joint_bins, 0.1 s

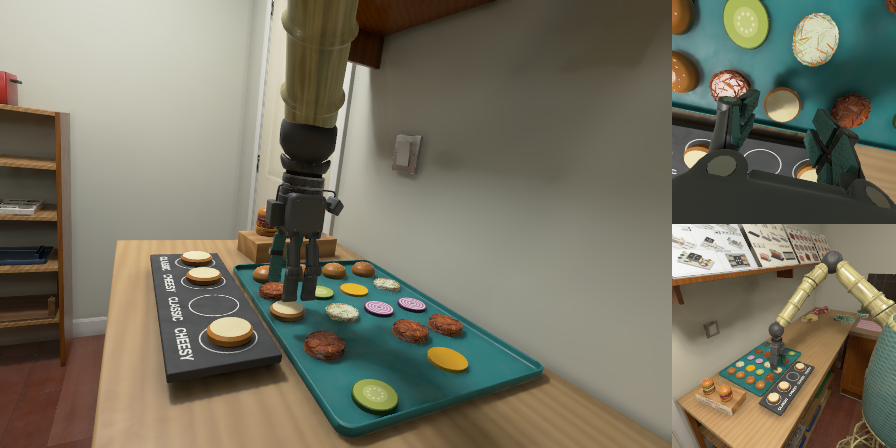R joints 130 16 35 111 -56 -45 68, 670 -49 65, -1 0 -100, -12 -99 1, 70. Torso joints 672. Base. Camera 415 -539 285, 54 81 -21, 84 -52 14

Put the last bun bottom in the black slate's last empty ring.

128 128 128 127 128 128 128 160 128 128 128 128
